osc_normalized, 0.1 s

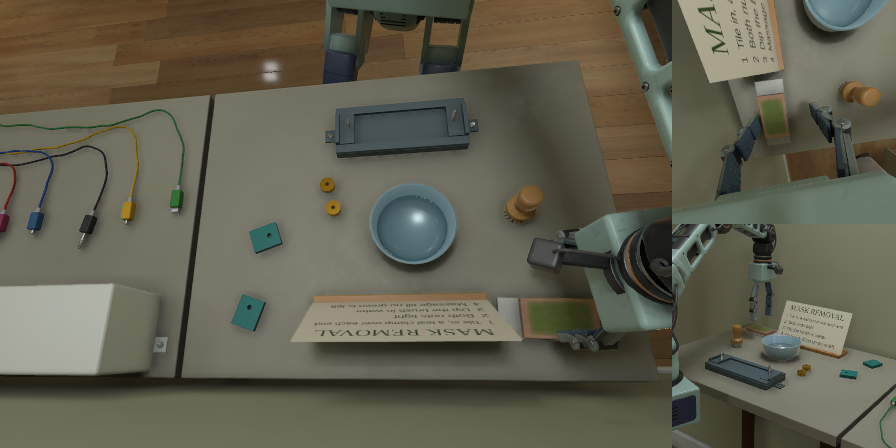R 583 349 88, -1 -2 -100, -93 -36 2, 87. Base. Camera 706 162 594, -27 -21 -94, -27 95 -14

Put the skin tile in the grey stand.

[0.016, 0.034, -0.047, 0.008, 0.005, -0.046, -0.26, 0.000, 0.000, 0.000]
